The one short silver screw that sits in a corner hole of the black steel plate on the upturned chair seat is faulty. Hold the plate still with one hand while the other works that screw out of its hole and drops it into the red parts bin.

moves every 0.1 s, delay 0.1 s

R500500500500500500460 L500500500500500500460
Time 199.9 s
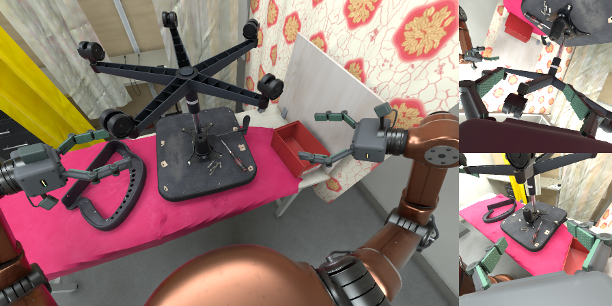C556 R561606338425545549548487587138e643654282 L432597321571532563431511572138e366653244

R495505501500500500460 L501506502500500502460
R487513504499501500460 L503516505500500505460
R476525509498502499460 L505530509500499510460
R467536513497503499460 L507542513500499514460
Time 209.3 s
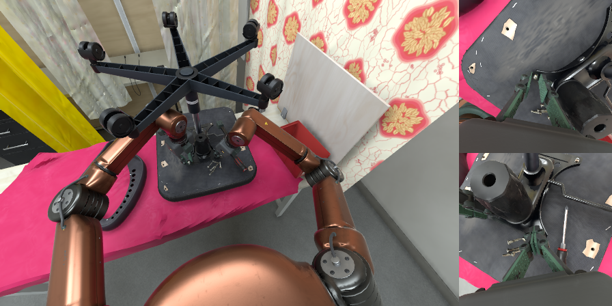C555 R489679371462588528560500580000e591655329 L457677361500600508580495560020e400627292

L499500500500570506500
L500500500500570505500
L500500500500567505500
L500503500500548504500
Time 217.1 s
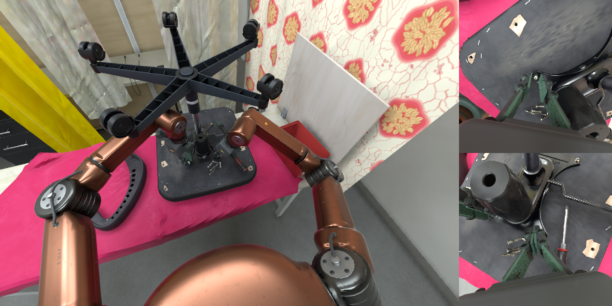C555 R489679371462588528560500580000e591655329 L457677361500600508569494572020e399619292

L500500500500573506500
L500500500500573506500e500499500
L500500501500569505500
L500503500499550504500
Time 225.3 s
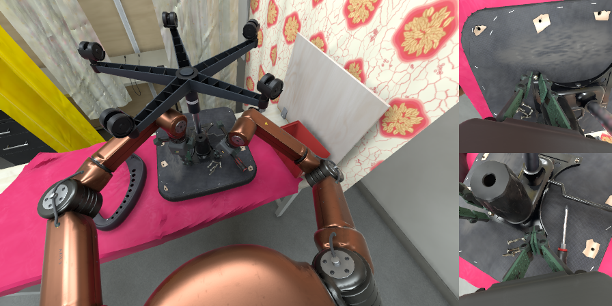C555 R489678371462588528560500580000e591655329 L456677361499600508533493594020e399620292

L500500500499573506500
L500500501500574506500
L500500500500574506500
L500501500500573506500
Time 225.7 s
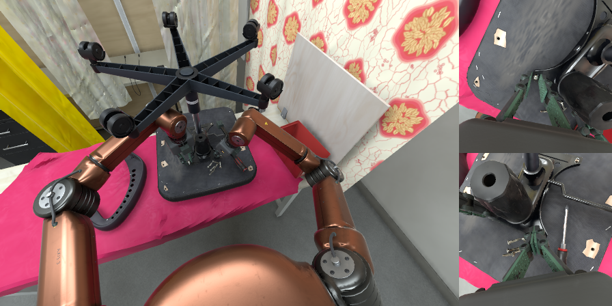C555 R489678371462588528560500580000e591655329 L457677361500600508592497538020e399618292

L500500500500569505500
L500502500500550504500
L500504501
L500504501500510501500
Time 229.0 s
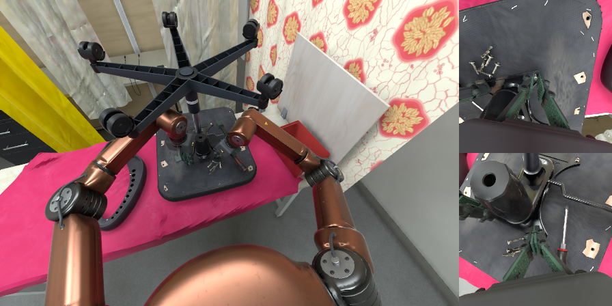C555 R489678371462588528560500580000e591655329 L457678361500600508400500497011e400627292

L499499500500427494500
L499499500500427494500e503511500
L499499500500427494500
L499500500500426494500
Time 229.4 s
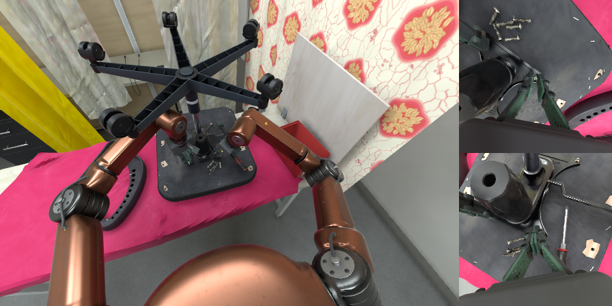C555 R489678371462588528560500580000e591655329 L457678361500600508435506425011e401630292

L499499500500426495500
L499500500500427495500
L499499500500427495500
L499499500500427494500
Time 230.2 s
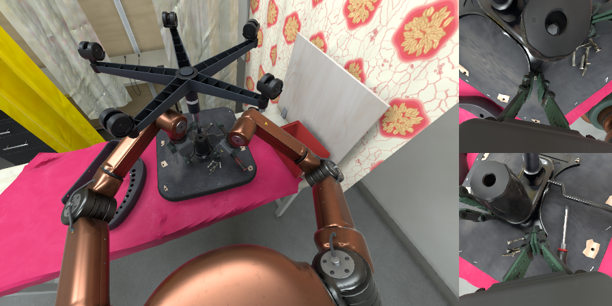C555 R489678371462588528560500580000e591655329 L457678361500600508569506428011e403635292

hold
hold
L499499500500500500510
L499498500500504500509
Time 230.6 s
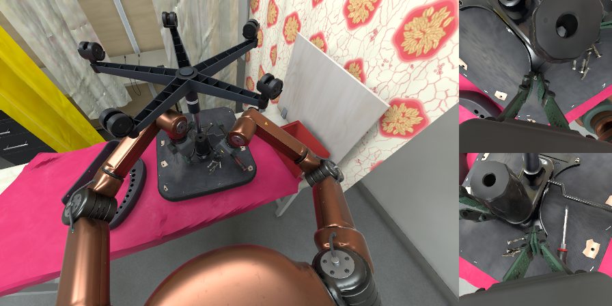C555 R489678371462588528560500580000e591655329 L457678362499600508571506430012e403635292

L499498500500524501500
L500498499500546503500e498495500
L500499499500564505500
L501500500500571506500
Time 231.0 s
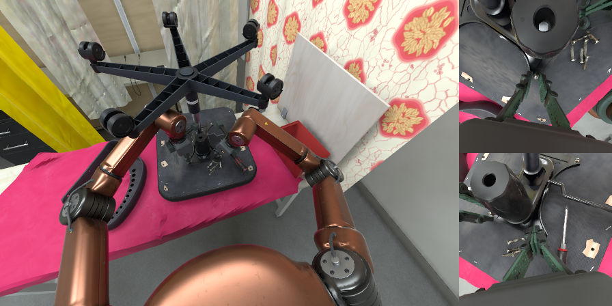C555 R489679371462588528560500580000e591655329 L456677361500600508538508408020e402633292

L501500500500573506500
L500500500500573506500
L500499500500573506500
L500500500500573506500
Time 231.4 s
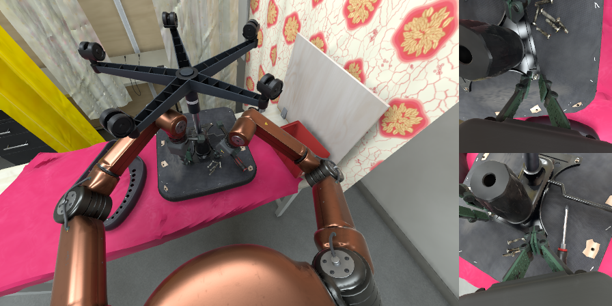C555 R489679371462588528560500580000e591655329 L457677361500600508457507410020e401630292

L500500500499573506500
L500500501499573506500e498493500
L499500500500573506500
L499500500500573505500
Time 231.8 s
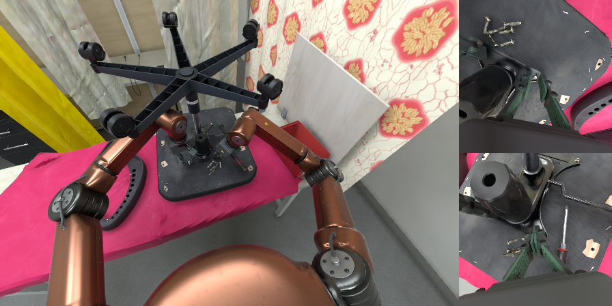C555 R489679371462588528560500580000e591655329 L457677361499600508404502472020e400626292

L500500500500573505500
L500499500500573505500
L500500500500573506500
L500500500500573506500
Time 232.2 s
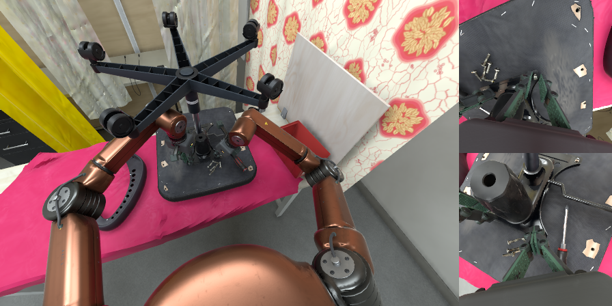C555 R489678371462588528560500580000e591655329 L457677361500600508415496552020e399624292

L500500501500573506500
L500500500500573506500e500497500
L500500500500573506500
L499501500500574506500
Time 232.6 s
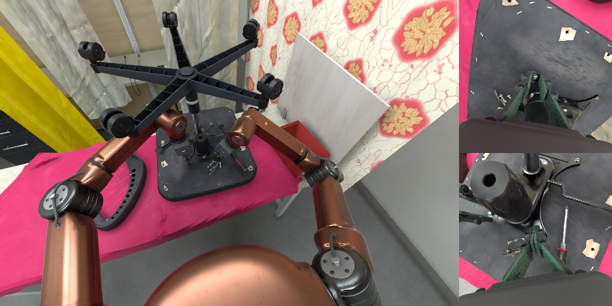C555 R489679371462588528560500580000e591655329 L457677361500600508481492598020e399622292

L500501500499574506500
L500500500499573506500
L500500500499573505500
L500500500500573505500
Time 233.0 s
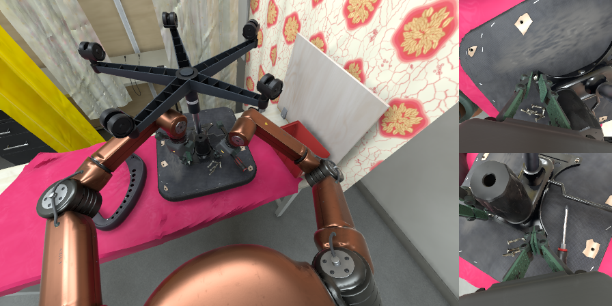C555 R489679371462588528560500580000e591655329 L457678361500600508561494579020e399620292

L499500501500573505500
L500499500500573506500
L500500500500573506500
L500500500500570506500
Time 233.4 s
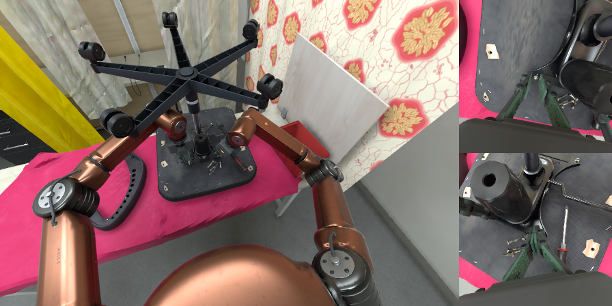C555 R489679371462588528560500580000e591655329 L457677361500600508600500508020e399618292

L500502500500550504500
L500504501500528502500
hold
hold
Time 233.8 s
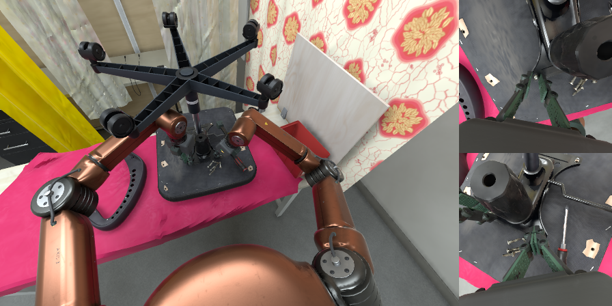C555 R489679371462588528560500580000e591655329 L457678362500600508593503464020e399618292

hold
hold
L500500500500500500480
hold
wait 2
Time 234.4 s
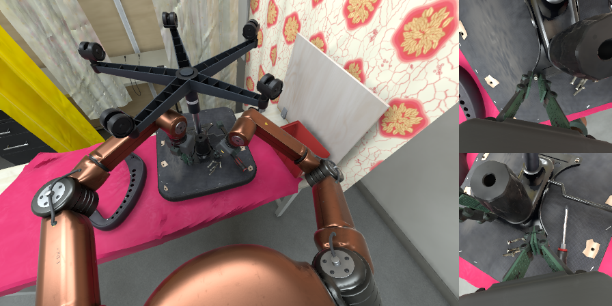C555 R489679371462588528560500580000e591655329 L457678362500600508593503464012e399618292

hold
hold
L499500500500487499500
L499500500500465497500e500505500
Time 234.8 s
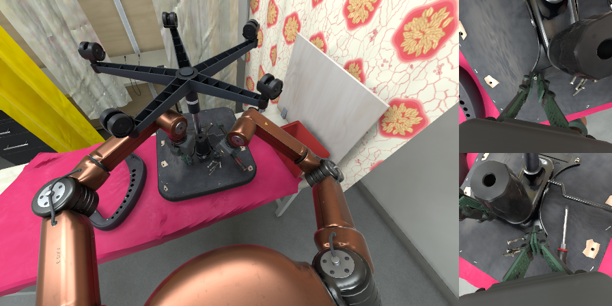C555 R489679371462588528560500580000e591655329 L457678362500600508593503464011e399618292

L499499500500444496500
L499499500500432495500
L499499500500428494500
L499499500500427494500
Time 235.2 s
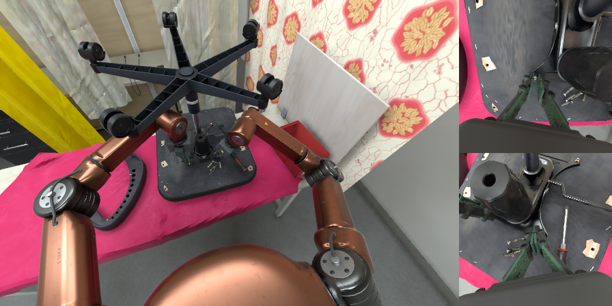C555 R489679371462588528560500580000e591655329 L457678361500600508597499523011e399619292

L499499500500426494500
L499500500500426494500
L499500500500426494500e500508500
L499499500500427494500
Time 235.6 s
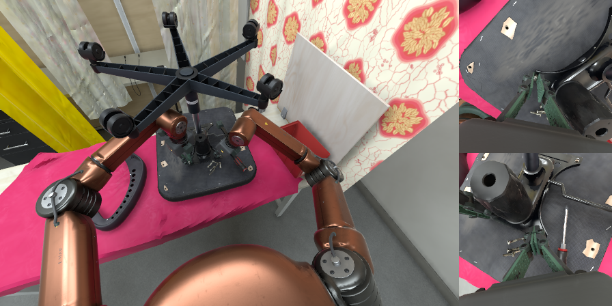C555 R489679371462588528560500580000e591655329 L457678362500600508548493588011e399621292

L499499500500427494500
L499499500500427495500
L499499500500427495500
L499500500500427495500
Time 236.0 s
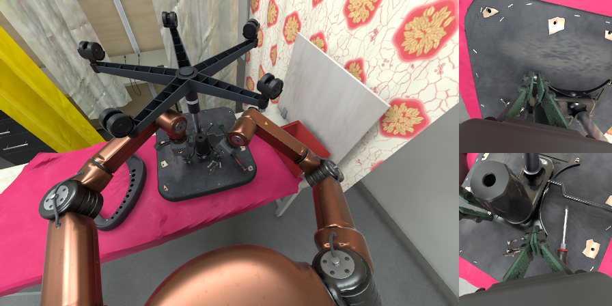C555 R489678371462588528560500580000e591654329 L457678361500600508467493594011e400623292

L499500499500426494500e501509499
L499499499500426494500
L499499499500426494500
L499499499500427494500
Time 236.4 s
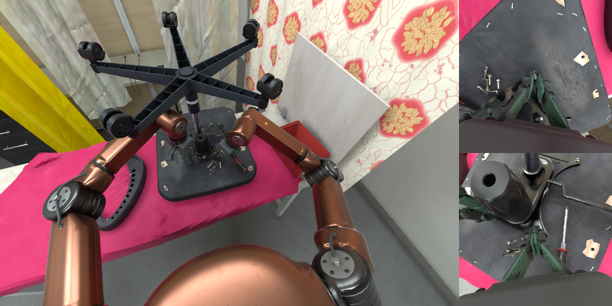C556 R489679371462588528560500580000e591655329 L457678362500600508408497538011e400625292

L499499499500427494500
L499499499500427494500
L499499500499427494500
L499499500499427494500e504511500
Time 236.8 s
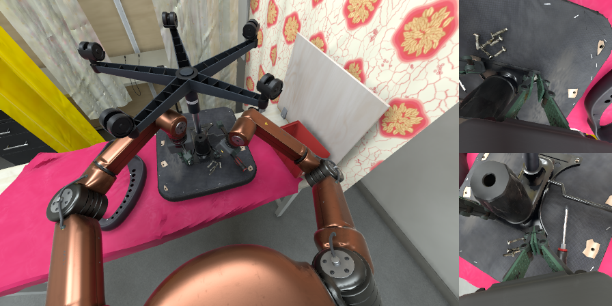C555 R489679371462588528560500580000e591655329 L457678362500600508410504457011e400628292

L499499500500427494500
L499499499500427494500
L499499499500427495500
L499500500500427494500
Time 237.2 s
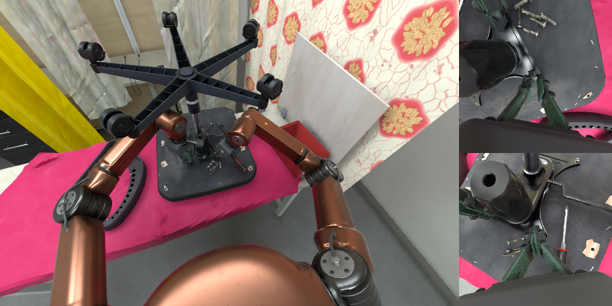C555 R489679371462588528560500580000e591655329 L457678362500600508471508405011e401631292

L499499500500426495500
L499499500500426494500
L499499500500439495500
L499500500500462497500
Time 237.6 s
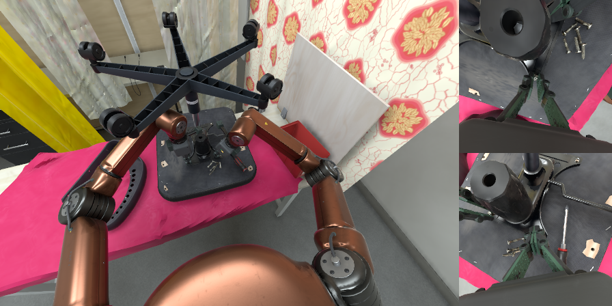C555 R489679371462588528560500580000e591655329 L457678362500600508552507415011e403634292

hold
hold
hold
hold
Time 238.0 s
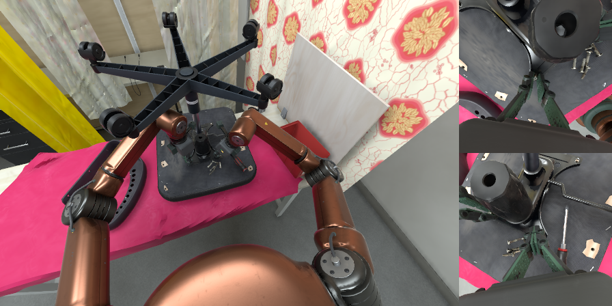C555 R489679371462588528560500580000e591655329 L457678362500600508570506429011e403635292

L499499500500500500510
L499498500500504500500
L499498500500523502500e499499500
L501498500499546503500
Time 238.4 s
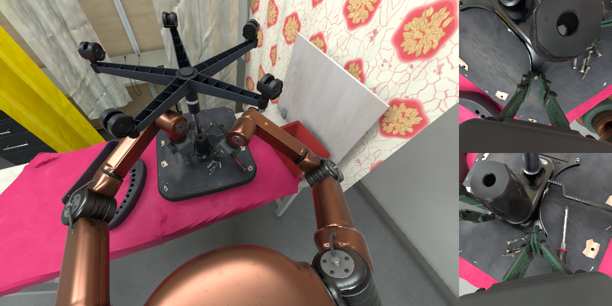C555 R489679371462588528560500580000e591655329 L456678362500600508566506425021e403634292

L501499500499563505500
L500499500500571506500
L500500500500572505500
L500500500500573506500
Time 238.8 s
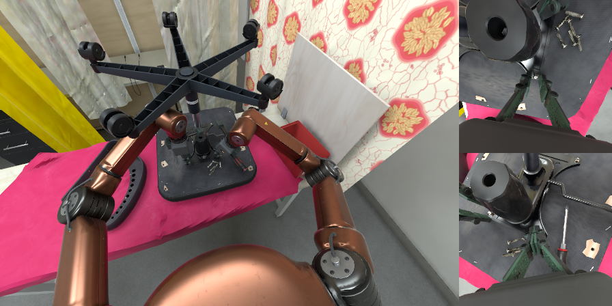C555 R489679371462588528560500580000e591655329 L457677361500600508497508400021e402631292

L500500500500573505500
L500500500500573506500
L500500500500573506500
L500500500500573506500e498494500
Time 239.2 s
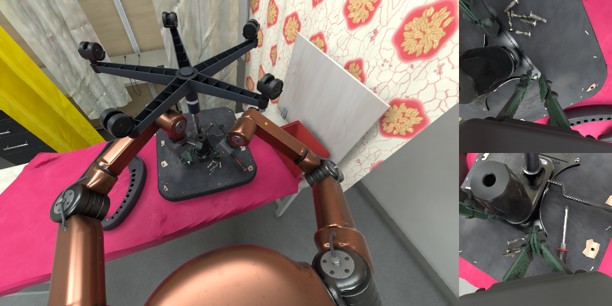C555 R489679371462588528560500580000e591655329 L457677361500600508424505435021e401627292

L500500500500573506500
L499500500500573505500
L500500500500573505500
L500500500500573506500
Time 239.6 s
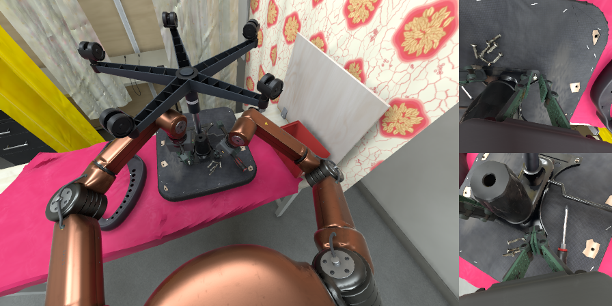C555 R489678371462588528560500580000e591655329 L457677361500600508401499513021e400625292

L500500500500573506500
L500500500500573506500
L500500500499573506500
L500500500499573506500
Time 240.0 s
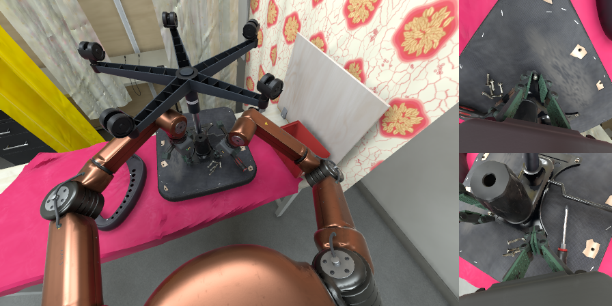C555 R489678371462588528560500580000e591655329 L457677361500600508443493582021e399622292

L500500500500573506500
L499500500500573505500e498498499
L500500500500573505500
L500500500499573506500
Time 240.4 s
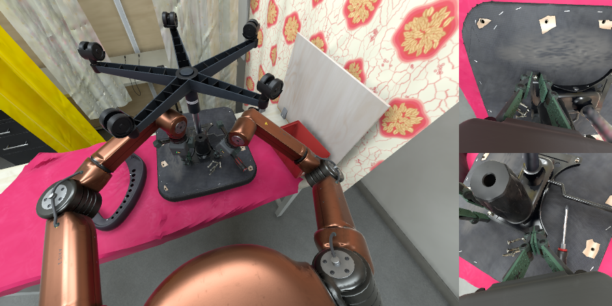C555 R489678371462588528560500580000e591655329 L457677361500600508523492597021e399621292

L500500500500573506500
L500500501500573506500
L500500500500573505500
L500500500500574506500
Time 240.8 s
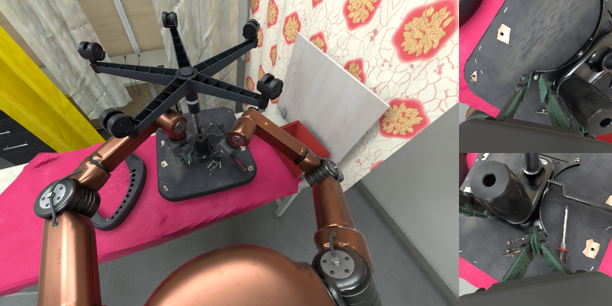C555 R489679371462588528560500580000e591655329 L457677361500600508587496548021e399619292

L500500500500573506500
L500500500500570506500
L500502501499550504500
L499503501
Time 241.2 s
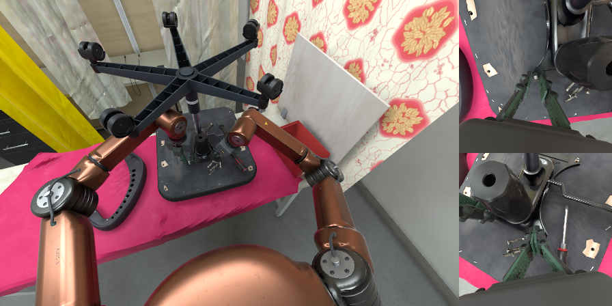C555 R489679371462588528560500580000e591655329 L457677361500600508596502473021e399617292

L500503501500510501500
L500502500
hold
hold
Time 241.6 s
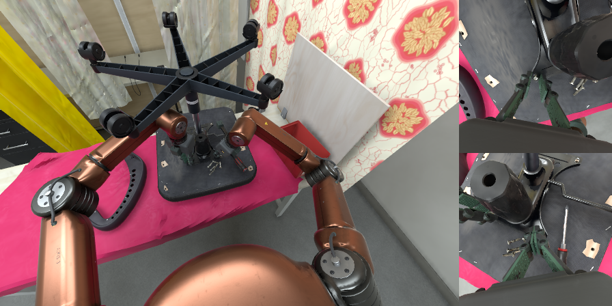C555 R489679371462588528560500580000e591655329 L457678361500600508593503464021e399618292

hold
L500500500500499500479
hold
hold
hold
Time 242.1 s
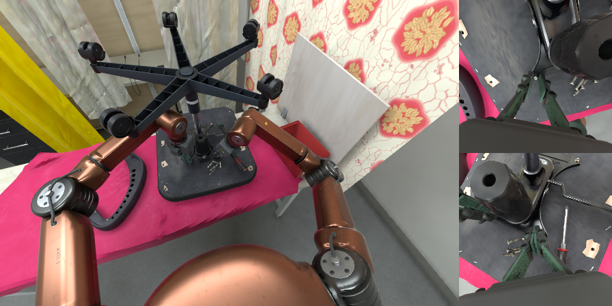C555 R489679371462588528560500580000e591655329 L457678361500600508594503465012e399618292

hold
hold
L499499501500497499500
L499499501500477498500
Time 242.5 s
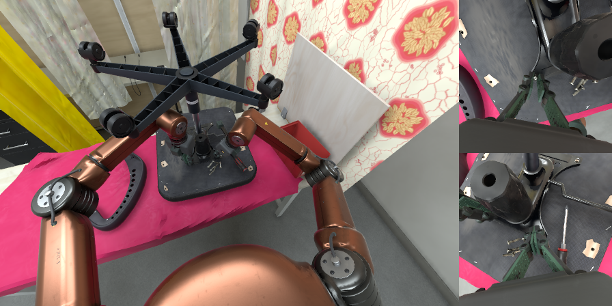C555 R489679371462588528560500580000e591655329 L457678361500600508594503466011e399618292

L499499501500455496500e501506500
L499499500500437495500
L499499500500429494500
L499499500500426494500
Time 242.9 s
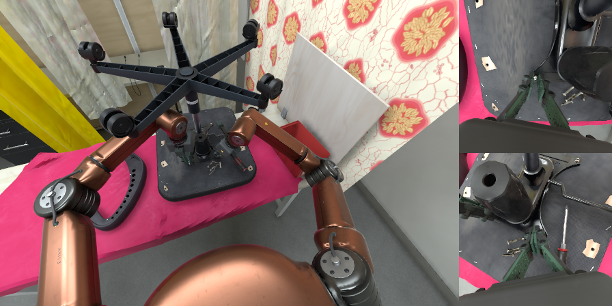C555 R489679371462588528560500580000e591655329 L457678361500600508597498523011e399620292

L499499500500426494500
L499499500500426494500
L499499500500426494500
L498499500500426495500
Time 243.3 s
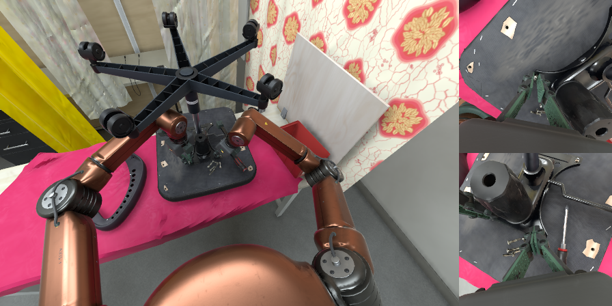C555 R489679371462588528560500580000e591655329 L457678362500600508548493588011e399621292

L498499500500426495500
L498499500500426495500e501508500
L498499500500426494500
L498499499500426494500
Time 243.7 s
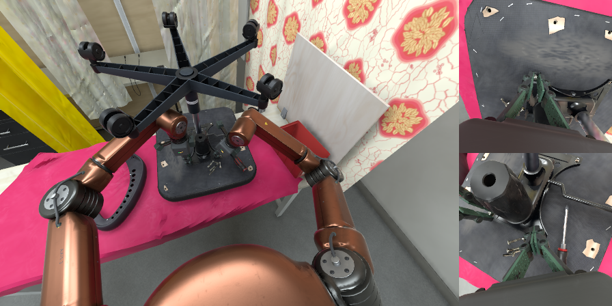C555 R489679371462588528560500580000e591655329 L457678362500600508467493594011e399623292

L498499499500426494500
L498499499500426495500
L499499499499426495500
L499499499499426494500
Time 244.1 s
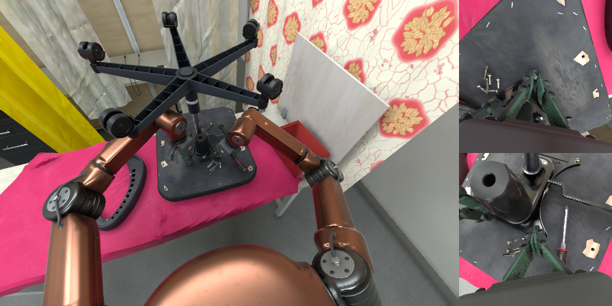C556 R489679371462588528560500580000e591655329 L457678362500600508408497538011e400625292

L499499499499426494500
L499499499500426494500e502510500
L499500499500426494500
L499500499500426494500
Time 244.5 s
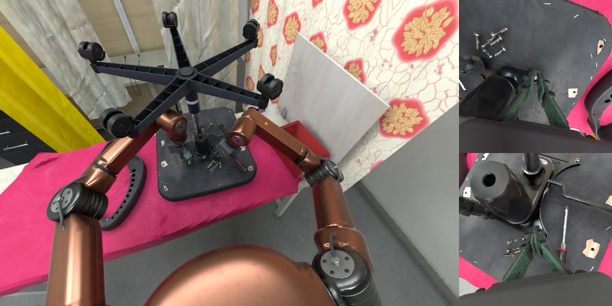C555 R489678371462588528560500580000e591655329 L457678362500600508410503457011e401627292

L499500499500426494500
L499499499500427494500
L500499499500427494500
L500499499500427494500
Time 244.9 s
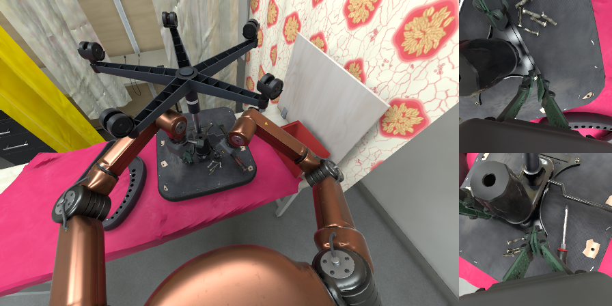C555 R489678371462588528560500580000e591655329 L457678361500600508472508404011e401630292

L500500499499427494500e506513500
L500499500499427494500
L500499500500430494500
L500499500500450496500
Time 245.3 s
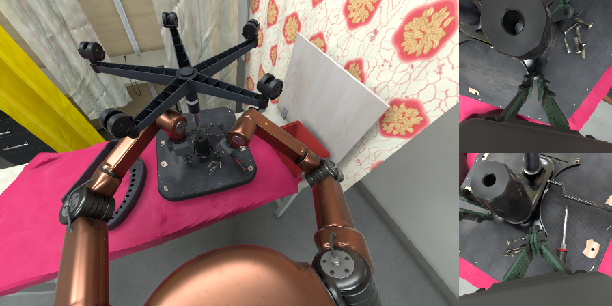C555 R489679371462588528560500580000e591655329 L457678362500600508552507415011e403634292

L500500500500472497500
hold
hold
hold
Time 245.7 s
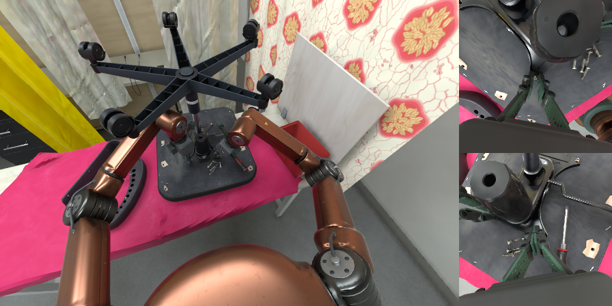C555 R489679371462588528560500580000e591655329 L457678362500600508571506430011e403635292

hold
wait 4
L500500500500500500510
L500500500500500500509
hold
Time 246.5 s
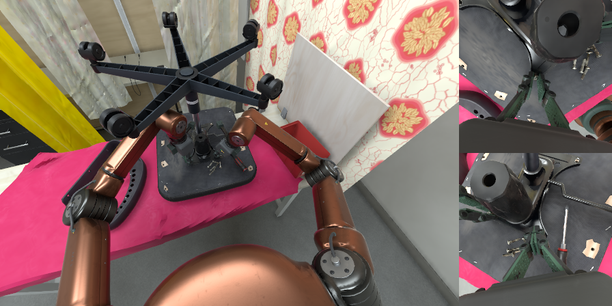C555 R489679371462588528560500580000e591655329 L457678362500600508571506430019e403635292

hold
L500499500500513501500
L500499500500535503500
L499499500500556505500
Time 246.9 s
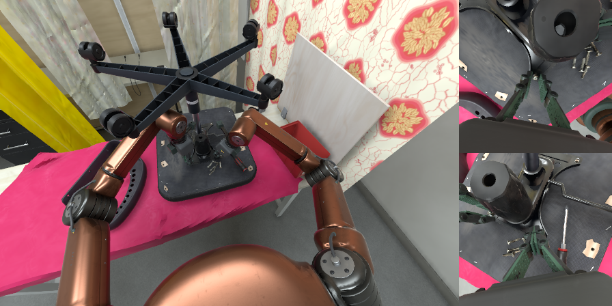C555 R489679371462588528560500580000e591655329 L457678361500600508561506421020e403635292

L499499500500567505500
L500500500500571505500
L500500500500573506500
L500500500500573506500
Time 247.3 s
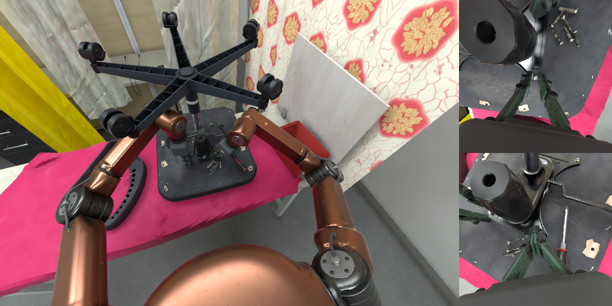C555 R489679371462588528560500580000e591655329 L457678361500600508488508401020e401631292

L500500500500573506500e498493501
L500500500499573506500
L500500501500573506500
L500500500500574506500
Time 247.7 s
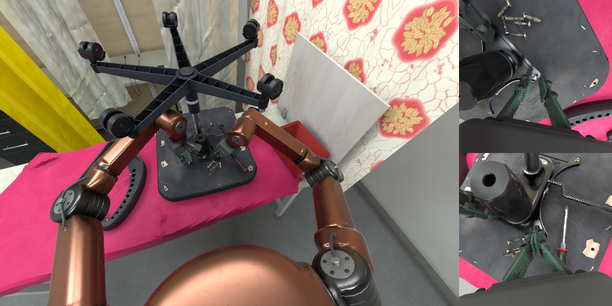C555 R489678371462588528560500580000e591654329 L457677361500600508418504443020e401628292

L500500500500573505500
L499500500500573505500
L500500500500573505500
L500500500500573506500
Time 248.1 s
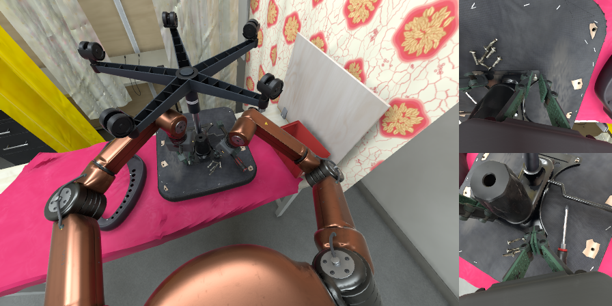C555 R489678371462588528560500580000e591654329 L457677361500600508403498522020e400625292

L500500500500573506500
L500500501500573506500
L499500500500573506500e499496500
L500500500500574506500
